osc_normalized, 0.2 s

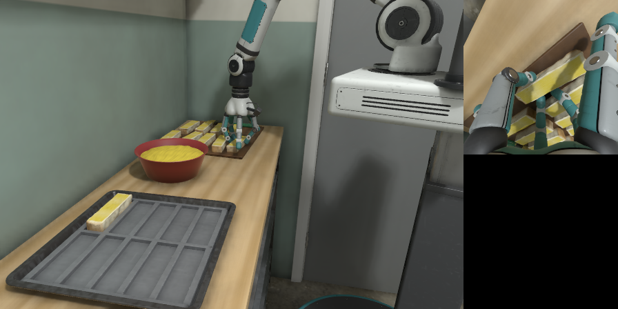R 538 -72 853, 0 0 -100, 98 20 0, 37, tips 0 -26 147, 110 -36 132, 16 22 147, -15 22 147, -111 -36 131. Base. Camera -24 902 1205, 49 -80 -34, -85 -52 2

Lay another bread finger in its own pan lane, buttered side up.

[-0.001, -0.001, 0.016, 0.000, 0.000, 0.000, 0.73, 0.000, 0.045, -0.016, -0.016, 0.007, 0.010, -0.020, -0.021, -0.017, -0.002, 0.001, -0.009, 0.014, 0.010, 0.015, 0.000, 0.000, 0.000]
